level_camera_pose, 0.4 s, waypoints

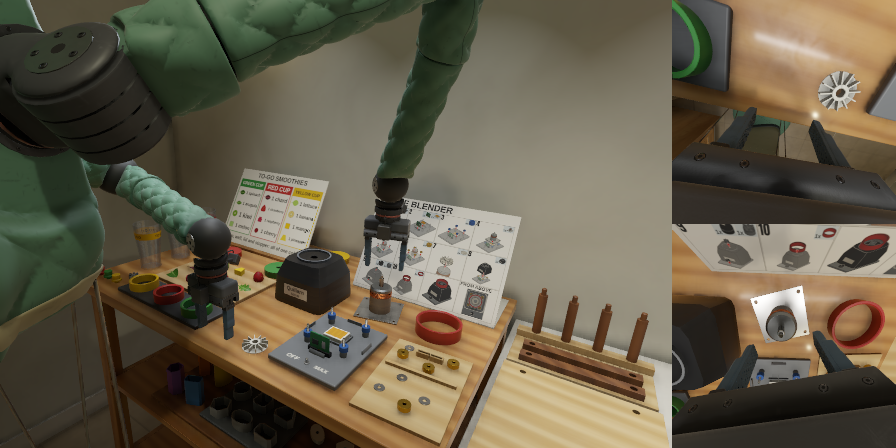R 140 383 947, 0 100 0, 95 0 -32, 78. L -253 476 767, 1 100 0, 84 -1 -54, 74. Base. Camera 524, 1 28 96, 100 -3 0
R535596487500600500595500468078 L437619442501600500584499446074 B500500500

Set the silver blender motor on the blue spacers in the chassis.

R534617488500600500595500468078
